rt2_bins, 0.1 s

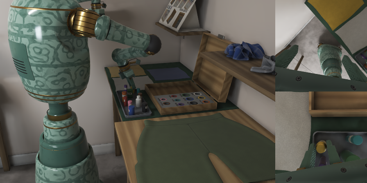R 421 -124 46, 33 -12 -94, -35 -94 0, 27. L 492 269 339, 0 0 -100, 0 -100 0, 110. Base. Camera -628 -1202 630, 66 65 -38, 70 -71 -1

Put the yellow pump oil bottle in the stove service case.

0 128 127 128 128 128 128 203 128 128 128 128 128 128 0 128 128 128
